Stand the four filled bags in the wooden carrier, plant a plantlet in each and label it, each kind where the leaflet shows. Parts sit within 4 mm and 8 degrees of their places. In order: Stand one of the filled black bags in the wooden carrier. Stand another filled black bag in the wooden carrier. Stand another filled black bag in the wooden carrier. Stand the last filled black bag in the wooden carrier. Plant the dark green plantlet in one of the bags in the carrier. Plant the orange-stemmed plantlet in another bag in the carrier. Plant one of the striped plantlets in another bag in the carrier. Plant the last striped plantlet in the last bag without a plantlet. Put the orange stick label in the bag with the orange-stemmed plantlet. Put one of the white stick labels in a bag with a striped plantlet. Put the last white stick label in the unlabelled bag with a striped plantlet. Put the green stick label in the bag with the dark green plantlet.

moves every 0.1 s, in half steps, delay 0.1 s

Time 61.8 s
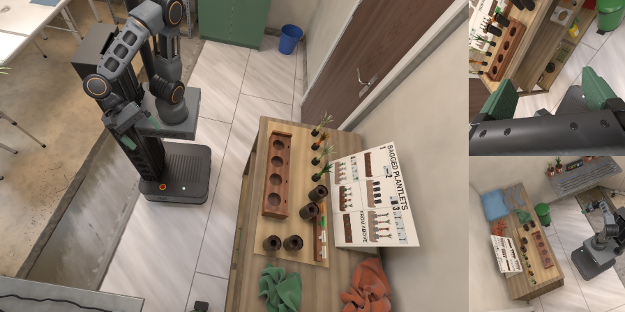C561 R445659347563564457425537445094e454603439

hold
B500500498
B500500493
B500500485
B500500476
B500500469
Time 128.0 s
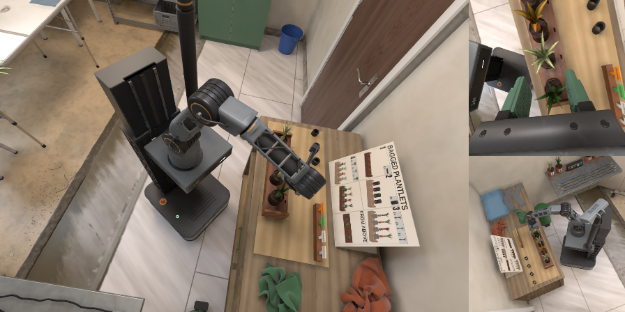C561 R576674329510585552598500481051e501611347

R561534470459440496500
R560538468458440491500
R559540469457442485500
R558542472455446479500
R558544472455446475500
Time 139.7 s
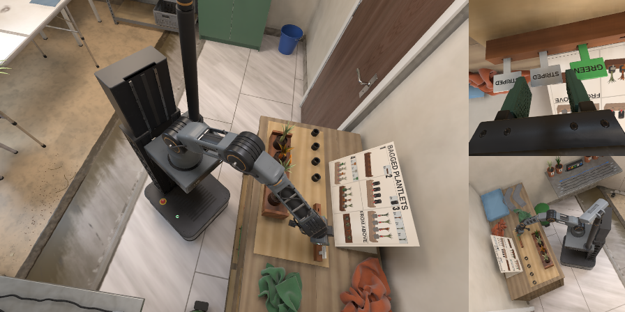C561 R617720281560580491515500599052e525640328

R506524498
R503514501
hold
R500500500
R500500500501500502484
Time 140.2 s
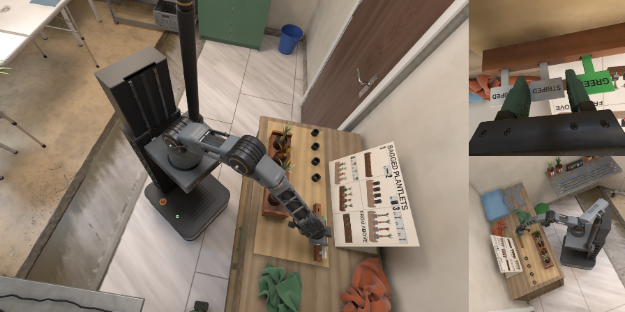C561 R618723281560579491515500599052e526642328

hold
hold
hold
hold
hold
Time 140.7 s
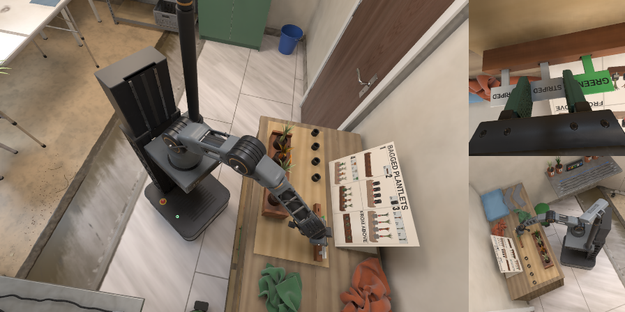C561 R618723281559580491515500599045e527642328

hold
hold
R500478500
R500456500
R498438501500494500500
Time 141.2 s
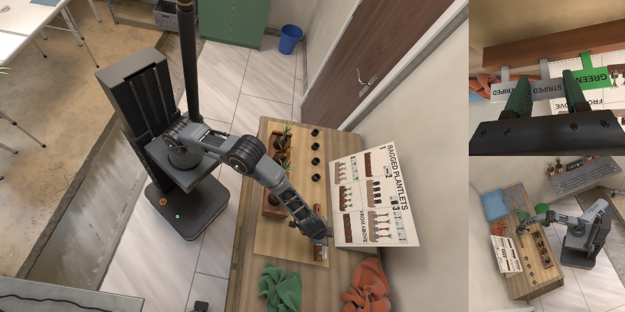C561 R618718281559580491515500599045e526640328

R499430506500484500500
R501414521500468500500
R499406539500452500500
R498412563499440498500
R498428585500432500500
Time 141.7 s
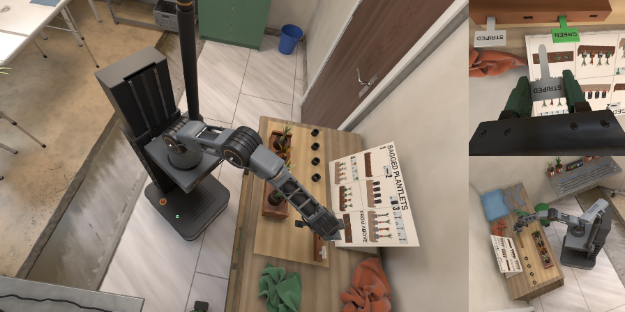C561 R617698287559580507487500599045e522634330

R498448599500426500500
R495466606502422499500
R493480607502420499500
R490488606500420500500
R487498604501422502500
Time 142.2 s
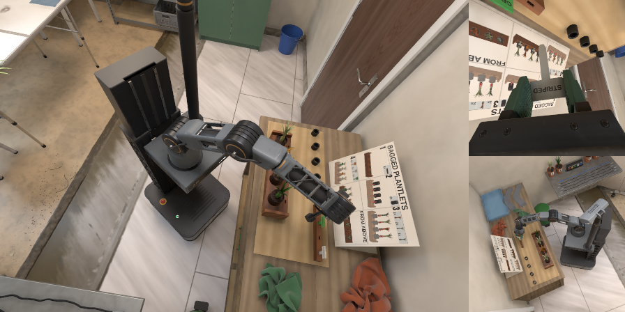C561 R616687316538580546422501562045e524633335

R482504600503422501500
R478512598502422499500
R476516595500422500500
R475520593500422500500
R472524590500422500500
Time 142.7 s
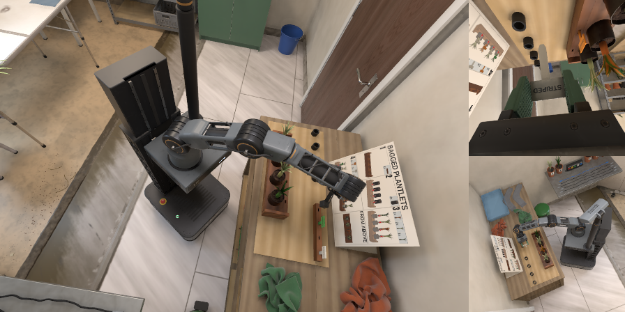C561 R611689340502580560400500502045e531639341

R470528589500422500500
R469532587500422500500
R467536586501422502500
R468536583500424500500
R467538586500424500500
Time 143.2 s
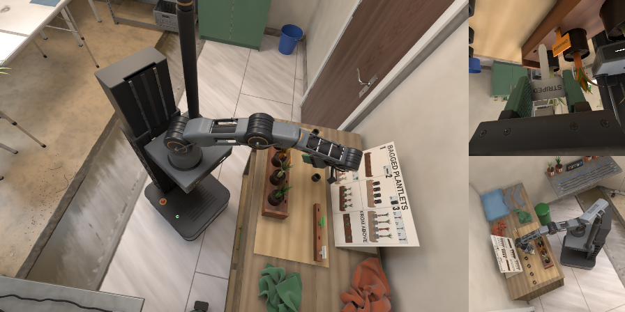C561 R602698365458580543429500429045e540647357

R469538587500426500500
R474536584500434500500
R479530574500444500500
R483524554500458500500
R490516535500474500500
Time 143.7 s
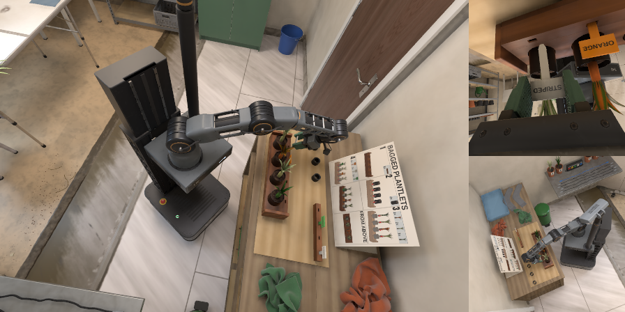C561 R595707386441580513479500402045e542651373

R495508518500488500500
hold
hold
hold
R502512499
R503528498
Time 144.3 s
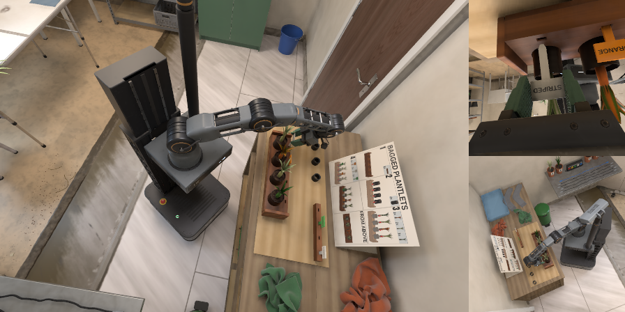C561 R595709388440580510484500401045e542652375

R501534497
R499532498
R500532500
R500528500500500500514
R500516500499500498510
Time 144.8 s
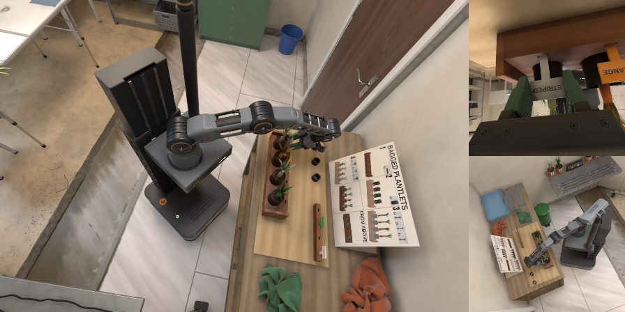C561 R595717388440579510484500401045e543656375

hold
hold
hold
hold
hold
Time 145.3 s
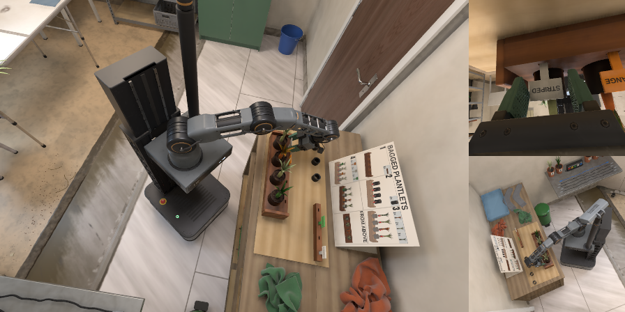C561 R595719388441580509484500401055e543655375

hold
R513482498
R528464496501502497500
R542450487497514488500
R549444476493530478493
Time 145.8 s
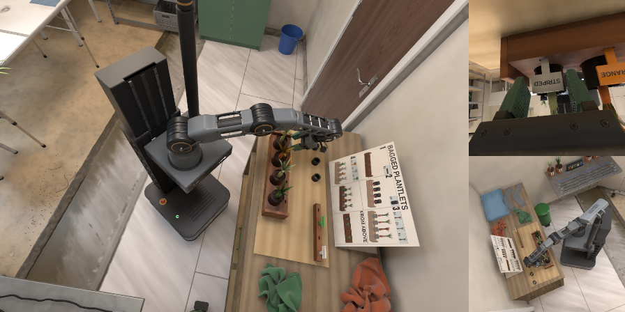C561 R599714387442581510482500402055e545659374

R546450453488546474500
R540462433486556475500
R531476423488562482500
R520488418489566486500
R513498417489566490500
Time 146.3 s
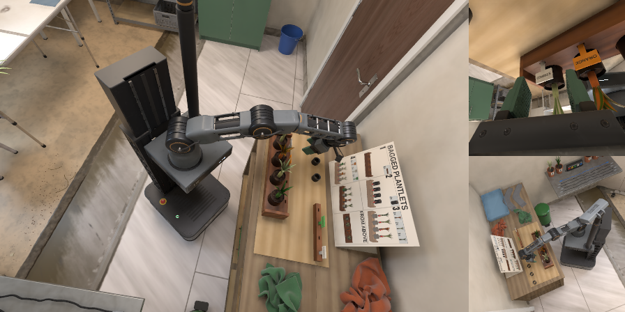C561 R609703372468592522438497421048e541647363

R508502421490566492500
R508506424490568492500
R506506425492568491500
R506504425495566492500
R507504426495566492500
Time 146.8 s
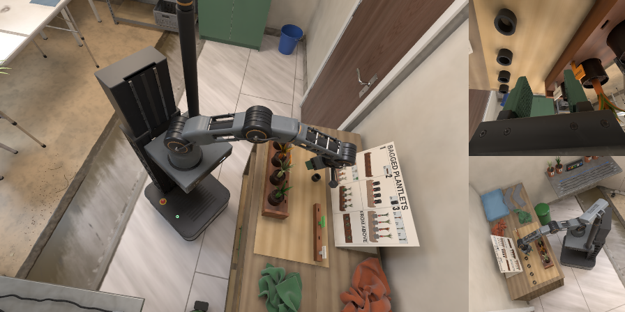C561 R611704350492596527403499474048e534638353

R507504426495568492500
R507502426496568491500
R507502426500568488500
R509504425501566490500
R508504424502566489500
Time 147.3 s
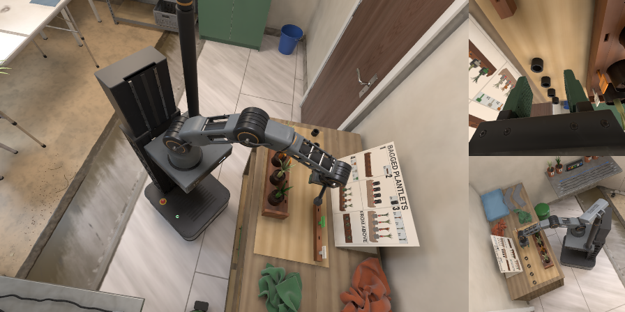C561 R613705330517596522407508537048e528632346

R508504424503566486500
R505504423505566485500
R504504421505566485500
R504506419506566484500
R504506419508566483500
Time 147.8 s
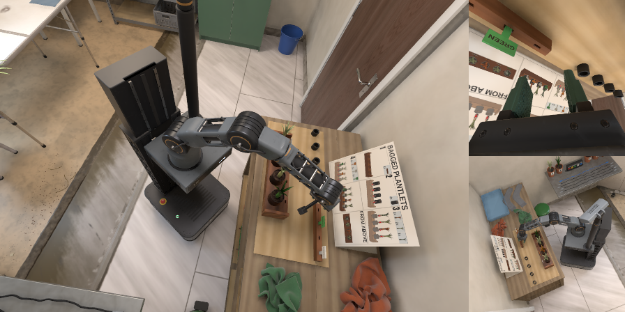C561 R615707309539592508448514584048e524631339

R500508416510566482500
R497508411509564480500
R497510407509564477500
R496510405510562475500
R494510406508556476500
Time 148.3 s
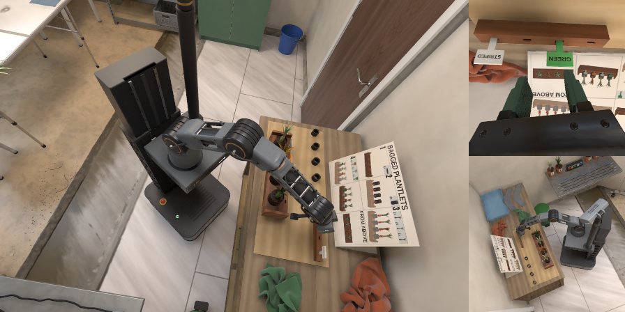C561 R615709285555583487509510599048e522633332

R493510412507550478500
R494510432505538482500
R495508456504524488500
R497502478
hold
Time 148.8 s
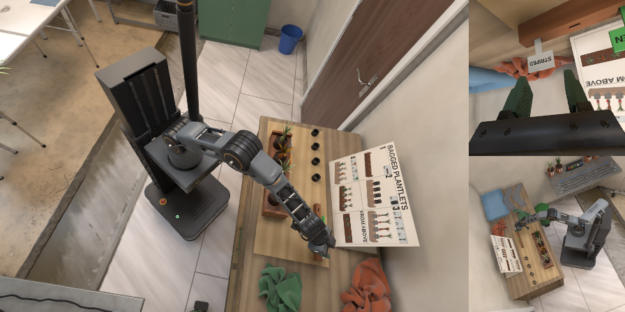C561 R613711267560575471544500590048e522637327

R500500500500500500500
R501500502
hold
R501502502
R504512499
R506526498
R509532496
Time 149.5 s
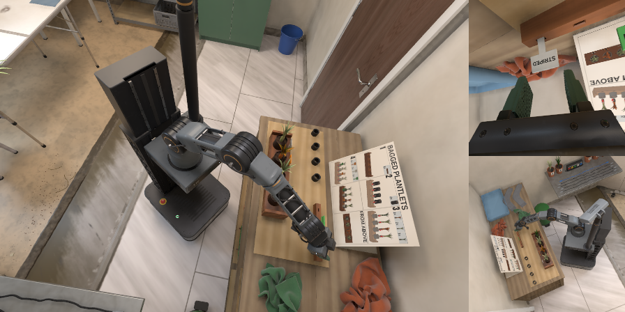C561 R613713267560575471544500590048e523639327

R508532495
R507530496
R505524497
R503514498
hold
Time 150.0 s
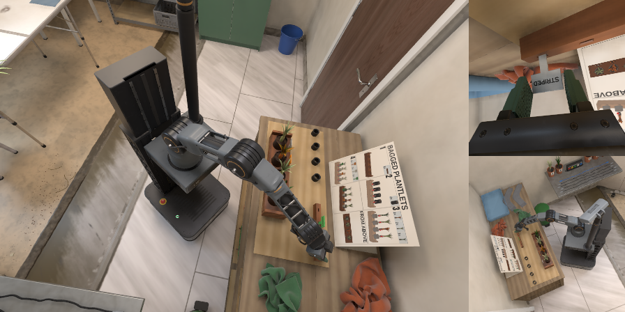C561 R615721266560575471544500590048e526644325

hold
R500498500500500500488
hold
hold
hold
hold
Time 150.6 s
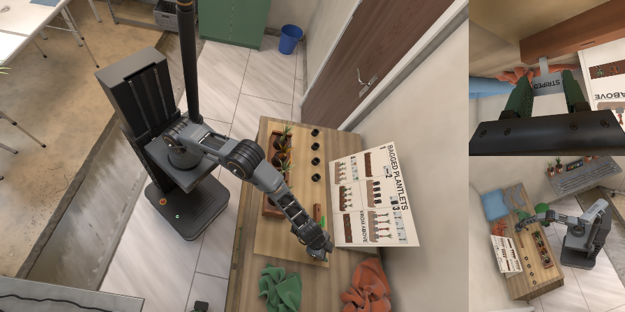C561 R616721266560575471544500590044e526644325

hold
hold
R500500500500500500490
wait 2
R500480500
R500458500
R499444503500494500500
R499442506500482500500
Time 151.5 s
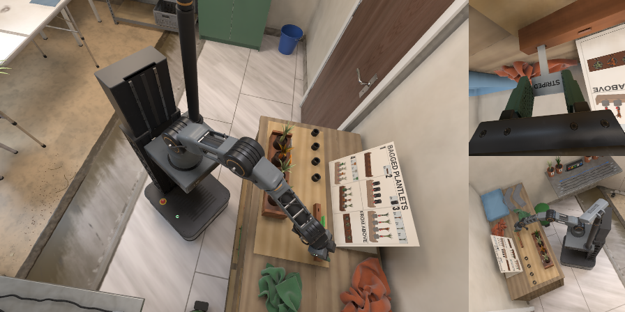C561 R616714266561575472542500591044e524640326

R497438514500466500500
R495438529500450500500
R489448550500438500500
R484462563499430498500
R480480572501426497500
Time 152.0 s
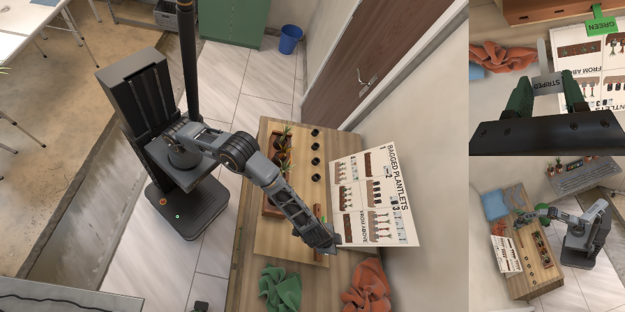C561 R614700274567575498503500600044e520635326

R479494574502426499500
R478502572501426502500
R476506570501424502500
R475508569500424500500
R474506567500426500500
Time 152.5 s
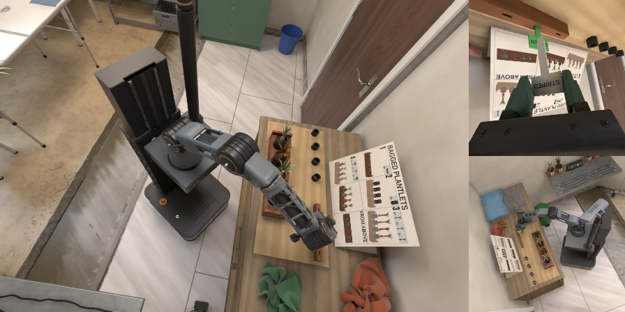C561 R607699295550574545433501574044e520637325

R473506565501426502500
R472506563501424502500
R471508562500424500500
R470506560500426500500
R472506559501426502500
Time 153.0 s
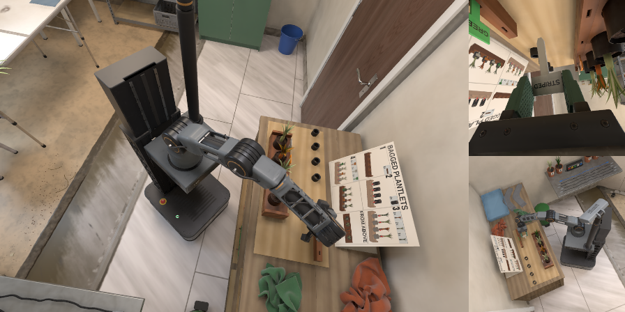C561 R600700312510574566401501514044e527645327

R472506559501424502500
R472510559500424500500
R472510559498426501500
R472512559498426501500
R472516559500426500500
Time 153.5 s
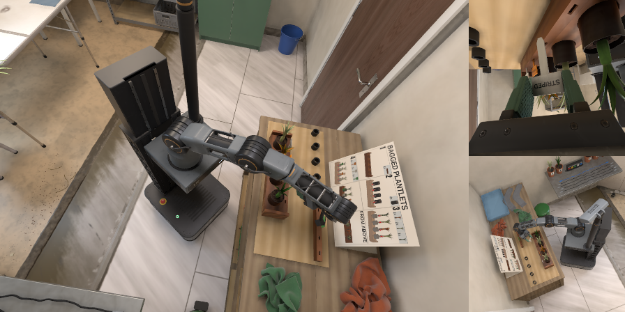C561 R592702327465574557415500447044e535650336

R473518561500428500500
R475518557498434501500
R480516546498448501500
R486512530500464500500
R493506514
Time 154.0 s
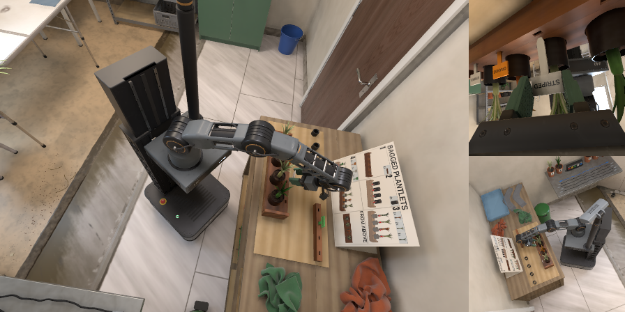C561 R587706341440574530454500411044e538646348

R499502506500496500500
hold
R500500500
R499502498
R499514498500498500500
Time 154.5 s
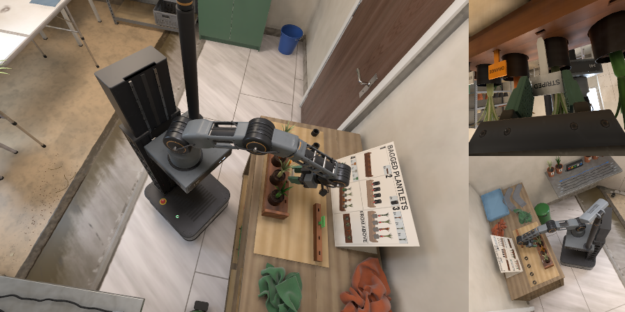C561 R586707341440574529456500410044e538646348

R499528498500496500500
R499534498
R499534498
R499530498
R500528500500500500514
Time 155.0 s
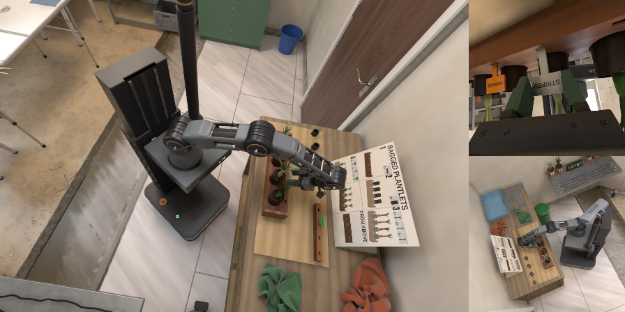C561 R586715341439574528458500409044e539650348

R500516500500500500511
hold
hold
hold
R500500500
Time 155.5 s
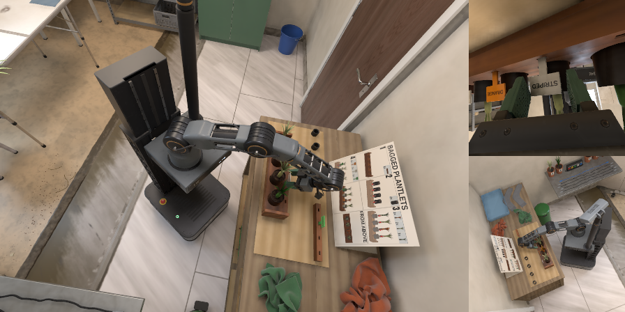C561 R586717341439574528458500409055e540651348

hold
hold
hold
R513484494
R527468487499504498497
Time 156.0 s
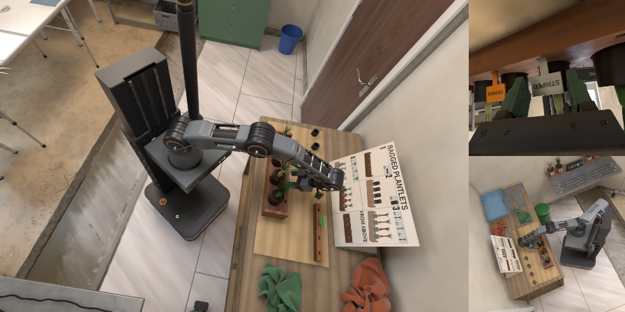C561 R587716340439574528458500409055e540652348

R537464480487520492507
R540468477475540483500
R535478470470554479500
R532490465469564482500
R528498463473568484500
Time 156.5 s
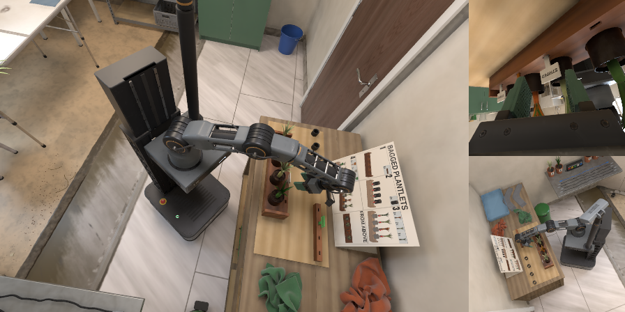C561 R597709333461587530426490433052e538648345

R526500464476570485500
R525500465479572485500
R523500466482572488500
R523502466485572488500
R520504465488574489500
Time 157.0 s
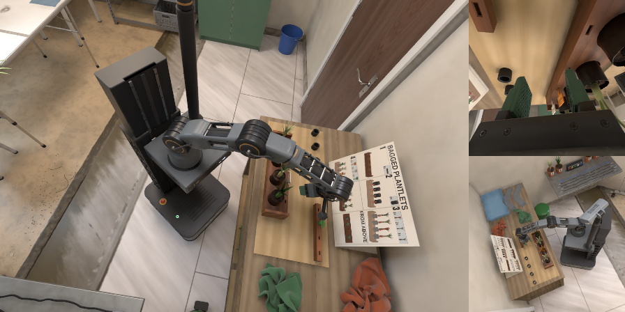C561 R604709324493596528400494496052e532639341

R519504464492574488500
R518504465495574489500
R519504464498574489500
R520504465500574488500
R519504464503574486500
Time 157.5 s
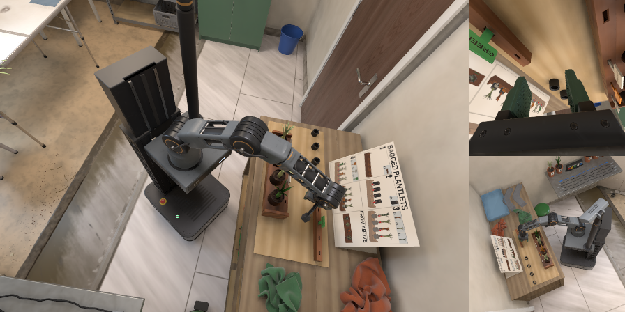C561 R608711315518596520417504556052e528635340

R518504462505574485500
R518504462506574484500
R520504461510574482500
R519504456510572479500
R520504454512570478500
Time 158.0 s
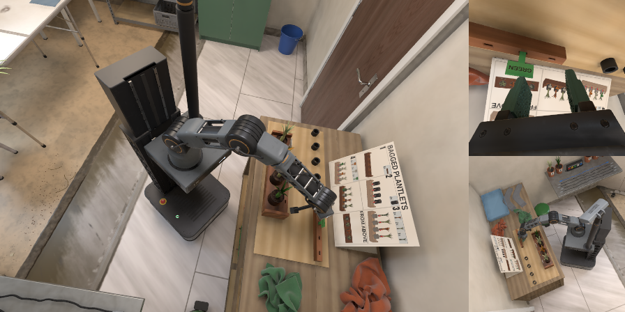C561 R614712305542591505473507596052e525632338

R519504456513560480500
R517504463511546483500
R509502477505526490500
hold
hold
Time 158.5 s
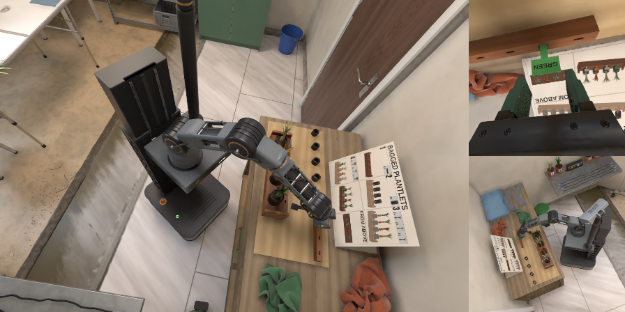C561 R617713296554584492516500599052e524632337

R500498500500500500500
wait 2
R503514501
R506528501
R507536500
R507534500
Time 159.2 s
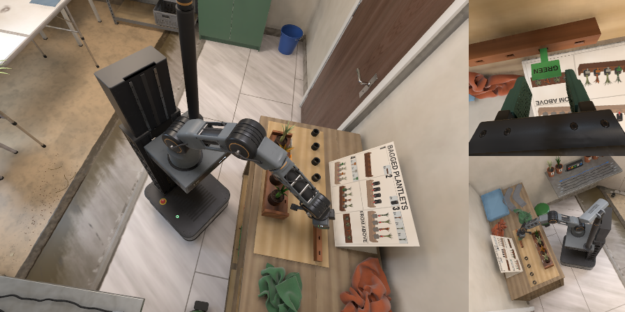C561 R618716296554584492516500599052e526635336

R507532500
R506526498
R503514498
R500504500
hold
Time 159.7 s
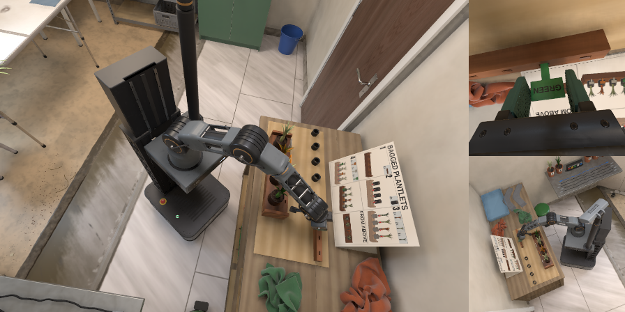C561 R620723295554584492516500599052e528639335

R500500500500502500484
R500500500
hold
hold
hold
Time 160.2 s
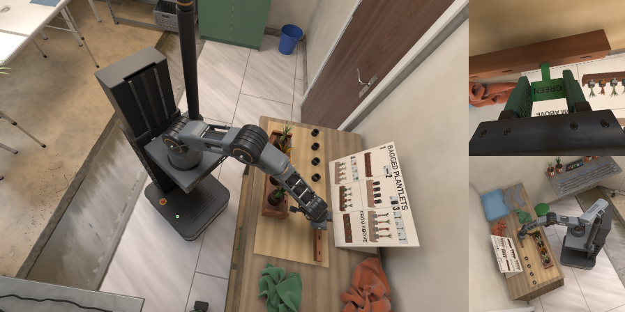C561 R620723295554584491516500599045e528638335

hold
R500478500
R500458500
R500450500500506500500
R499454498500516500500
R499460498500526500500
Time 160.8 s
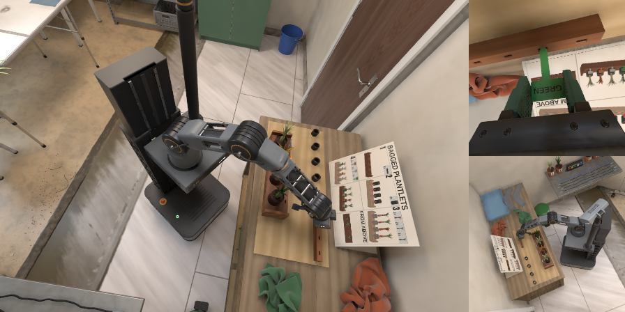C561 R620714295553584488522500598045e526634337

R498466497500534500500
R498472497500538500500
R496476498500540500500
R496474498500542500500
R493474497501546502500
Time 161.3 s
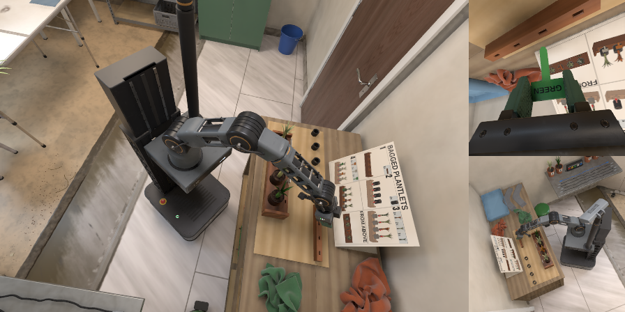C561 R619705294546584471554500584045e525630342

R492472498501550502500
R488470500500554500500
R480472506500562500500
R475476509500568500500
R469486515500572500500
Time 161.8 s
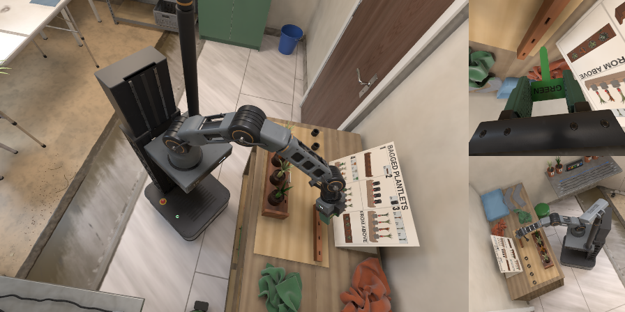C561 R614698295524584451590500544045e526629347

R463498517501574502500
R462506518501576502500
R463510520501576502500
R462510522501576502500
R463510524501576502500
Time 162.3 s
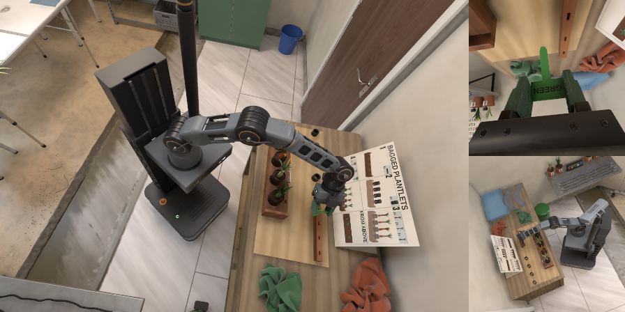C561 R604698300487584447597500476045e532635349

R463510524501574502500
R461510525501574502500
R463510527501576502500
R464512528501576502500
R464514528501574502500
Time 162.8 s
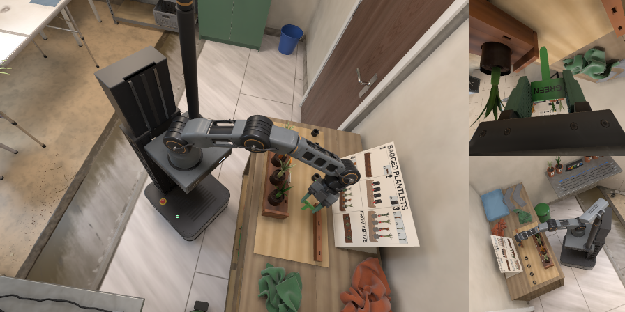C561 R595701307458584465564500423045e536643348

R462516530500574500500
R462520530500574500500
R465524530502574499500
R470524527503564501500
R476522522501548502500
